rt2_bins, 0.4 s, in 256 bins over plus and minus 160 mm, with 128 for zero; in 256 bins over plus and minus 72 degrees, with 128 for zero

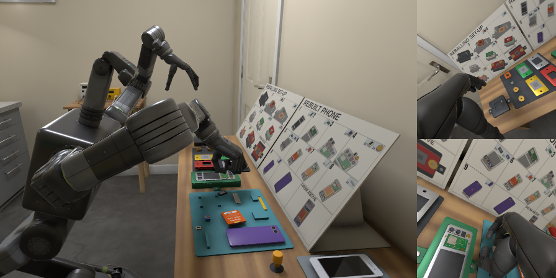R 546 -92 48, 0 0 -100, 97 -26 0, 7, tips 17 32 106, 18 62 108, 6 44 71, -10 41 61, -22 40 55. L 419 292 271, 0 0 -100, -100 0 0, 96, tips 15 12 123, 21 -106 124, 4 -106 125, -13 -107 122, -28 -104 102. Base. Camera 387 -841 419, 12 94 -31, 99 -13 0

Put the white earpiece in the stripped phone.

0 94 69 129 128 128 140 237 128 128 128 128 128 128 128 128 129 128 128 131 129 128 130 128 128 128 128 128 128 0 128 128 128 128 128 128 128 128 128 128 128 128 128 128 128 128 128 128
